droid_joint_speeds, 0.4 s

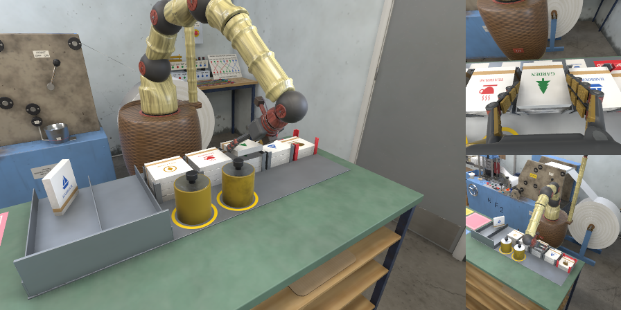R joints -12 36 35 62 9 95 9, 503 143 100, -75 0 -66, 0 100 0, 103. Torso joints 249. Base. Camera 1180 -327 456, -76 48 -43, 53 85 1

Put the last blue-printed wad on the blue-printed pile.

[0.00, 0.02, 0.01, -0.01, 0.00, -0.02, 0.00, 0.11, 0.000, 0.000, 0.000, 0.000]
